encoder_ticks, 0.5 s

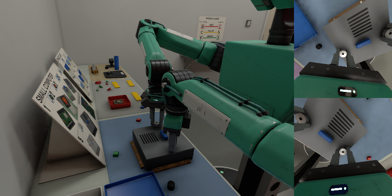R joints 112 28 -112 113 -76 72 28, 495 -74 73, 0 1 -100, 78 -62 -1, 23. L joints 86 29 -83 112 89 -96 45, 497 63 71, 0 0 -100, -62 -78 0, 22. Torso joints 506. Base. Camera 735 456 430, -32 -86 -40, -94 34 1
3318,2365,773,3339,1179,2866,2370,23,3029,2375,1104,3326,3056,953,2558,22,506,0,0,2048

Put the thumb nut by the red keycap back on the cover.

3328,2359,755,3337,1183,2851,2581,0,3035,2377,1092,3326,3056,964,2345,0,505,0,0,2048
